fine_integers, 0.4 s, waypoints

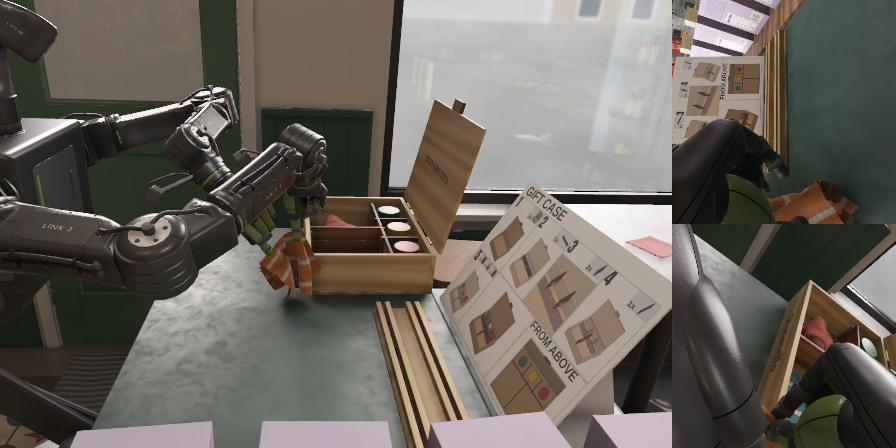R 529 12 950, 0 0 -100, 9 100 0, 0, tips 14 37 125, 17 51 125, 6 45 63, -10 43 56, -22 42 51. L 458 -24 940, 40 28 -87, -58 82 0, 23, tips 15 -20 124, 15 -73 125, 7 -43 75, -10 -41 66, -22 -39 59. Base. Camera 523 -899 1347, 8 92 -38, 100 -7 4
52909,1227,94983,-1471,-31348,-52,0,1403,3739,12538,1664,5092,12545,650,4506,6254,-1017,4257,5585,-2189,4197,5105,45778,-2429,93951,-7986,25179,2085,2293,1472,-2022,12429,1521,-7283,12540,654,-4349,7459,-1015,-4052,6580,-2158,-3939,5950,0,0,0

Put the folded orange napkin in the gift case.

52921,1314,94969,-1528,-31363,-15,71,1686,5844,11740,2003,3305,11783,651,4508,6245,-1000,4257,5569,-2086,4015,5279,47306,-2271,91527,-8107,25007,2161,2267,1487,-2013,12427,1517,-7290,12538,651,-4349,7469,-1033,-4068,6514,-2132,-3942,5957,-8,-41,0
